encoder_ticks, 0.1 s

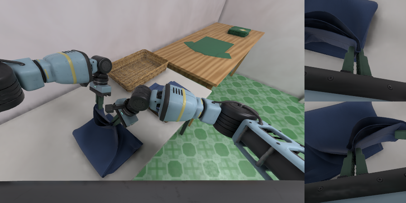R joints 93 6 -81 91 75 -57 128, 439 172 101, -3 64 -77, 77 51 39, 5. L joints 120 26 -115 65 110 -101 -4, 529 272 104, -48 21 -85, 59 79 -14, 7. Torso joints 403. Base. Head 0 50. Camera 192 0 543, 64 0 -77, 0 -100 0
3107,2122,1124,3078,2906,1403,3506,5,3417,2344,737,2783,3298,899,2002,7,403,0,0,2048,2047,2616

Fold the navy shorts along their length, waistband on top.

3066,2141,1150,3039,2971,1431,3419,5,3390,2275,720,2697,3276,873,1981,6,402,0,0,2048,2047,2616
